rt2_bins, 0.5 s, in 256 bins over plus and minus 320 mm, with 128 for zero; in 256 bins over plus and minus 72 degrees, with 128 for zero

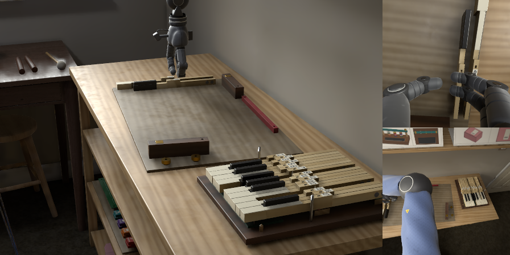R 824 128 64, -1 0 -100, 9 100 0, 14, tips 0 -19 159, 15 18 160, -15 18 161. Base. Camera 174 -1884 714, 30 88 -37, 94 -33 -1

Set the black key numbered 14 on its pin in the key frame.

0 127 142 124 128 128 128 230 128 128 128 128 128 128 128 128 128 128 128 128
